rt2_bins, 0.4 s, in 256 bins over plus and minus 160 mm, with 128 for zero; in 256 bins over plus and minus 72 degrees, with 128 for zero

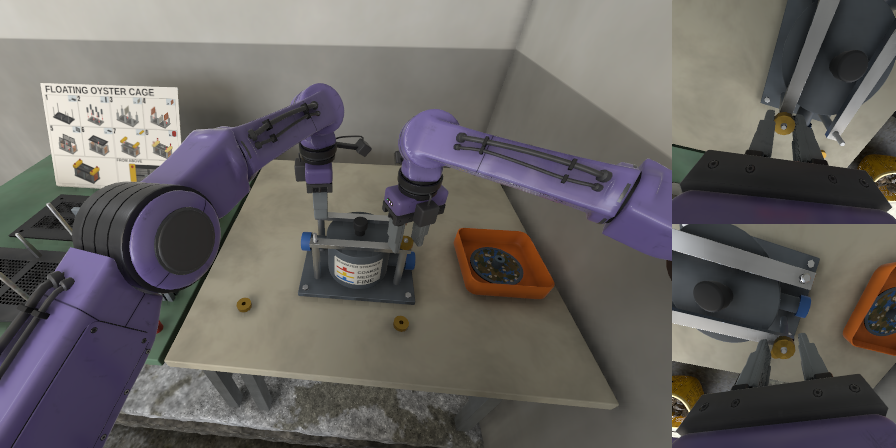R 538 -128 143, 0 0 -100, 35 -94 0, 40. L 635 40 144, 0 0 -100, -100 -6 0, 27. Base. Camera 133 1 556, 74 1 -68, 1 -100 0

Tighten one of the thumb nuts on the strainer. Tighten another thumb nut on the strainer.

0 128 128 128 128 128 42 255 128 128 128 128 128 42 255 128 128 128
